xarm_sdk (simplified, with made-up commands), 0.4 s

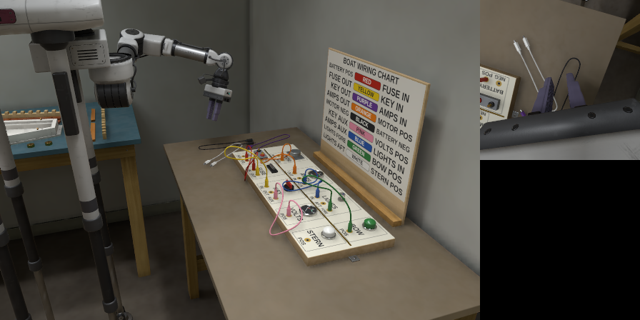R 600 194 137, -32 -18 -93, -49 87 0, 23. Base. Camera 234 -1336 700, 27 86 -43, 95 -30 -1
arm.set_servo_cartesian([599.6, 194.2, 137.4, -179.8, -21.3, -150.9])
arm.set_gripper_position(176)
base.move(0.0, 0.0, 0.0)

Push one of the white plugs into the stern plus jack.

arm.set_servo_cartesian([581.3, 85.2, 124.3, -179.7, -38.6, -142.1])
base.move(0.0, -0.1, 0.0)
